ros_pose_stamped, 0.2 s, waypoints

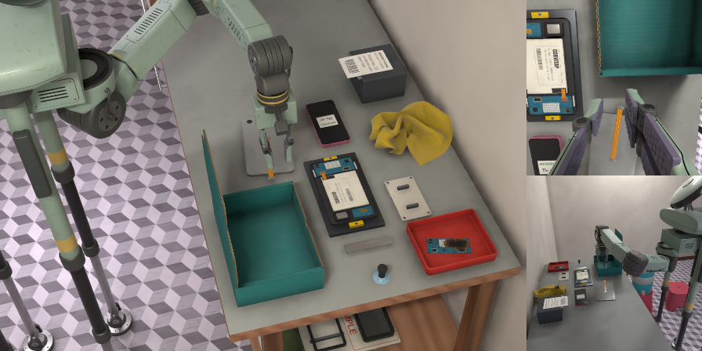R 587 -184 113, 1 -11 -99, -100 5 -1, 28. Base. Camera 329 -1313 1303, 13 67 -73, 97 -24 -5
pose: {position: {x: 0.5875, y: -0.1840, z: 0.1129}, orientation: {x: 0.689, y: -0.723, z: 0.043, w: 0.037}}
gripper: {position: 0.0280}
base: {forward: 0.0000, left: 0.0000, turn_left: 0.000}

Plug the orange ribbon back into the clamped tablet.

pose: {position: {x: 0.5784, y: -0.1631, z: 0.0697}, orientation: {x: 0.658, y: -0.753, z: 0.012, w: 0.009}}
base: {forward: 0.0001, left: 0.0000, turn_left: 0.000}
